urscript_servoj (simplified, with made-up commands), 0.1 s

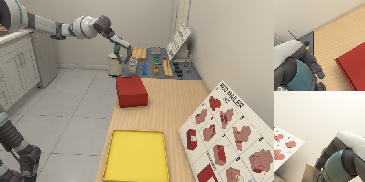R joints 82 56 -94 40 41 55 51, 890 -608 1008, 77 39 -51, 45 24 86, 0, tips 22 48 153, 30 64 153, 6 63 154. L joints 27 67 -8 122 44 -78 49, 606 454 1028, 1 -1 -100, -96 -28 -1, 10, tips 21 -43 153, 30 -73 154, 6 -73 154. Torso joints 524. Base. Camera 796 -752 1460, -7 88 -47, 100 9 3
right: servoj([1.4312, 0.9734, -1.6477, 0.6977, 0.7091, 0.9547, 0.8881])
right: rq_move(255)
right: set_thumb([0.022, 0.048, 0.153])
right: set_index([0.030, 0.064, 0.153])
right: set_middle([0.006, 0.063, 0.154])
left: servoj([0.4642, 1.1746, -0.1472, 2.1214, 0.7714, -1.3651, 0.8583])
left: rq_move(234)
left: set_thumb([0.021, -0.043, 0.153])
left: set_index([0.030, -0.073, 0.154])
left: set_middle([0.006, -0.073, 0.154])
set_torso([0.524])
set_base([0.000, 0.000, 0.0000])

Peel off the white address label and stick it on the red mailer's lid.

right: servoj([1.4670, 1.0540, -1.6461, 0.8800, 0.7371, 0.8631, 0.8332])
right: rq_move(254)
right: set_thumb([0.023, 0.064, 0.148])
right: set_index([0.029, 0.057, 0.150])
right: set_middle([0.007, 0.058, 0.151])
left: servoj([0.4638, 1.1746, -0.1477, 2.1227, 0.7700, -1.3660, 0.8593])
set_base([0.000, 0.000, 0.0001])
